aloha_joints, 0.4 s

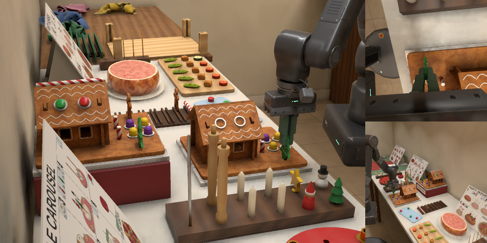R joints -48 30 112 0 38 -59, 347 221 75, 0 1 -100, 96 28 1, 6. Torso joints 435. Base. Camera 562 1266 580, 3 -91 -40, -100 -3 0
[-0.836, 0.521, 1.955, 0.004, 0.657, -1.022, 0.05, 0.435, 0.000, 0.000, 0.000]

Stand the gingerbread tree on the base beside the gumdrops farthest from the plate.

[-0.833, 0.537, 1.957, 0.004, 0.639, -1.025, 0.18, 0.435, 0.000, 0.000, 0.000]
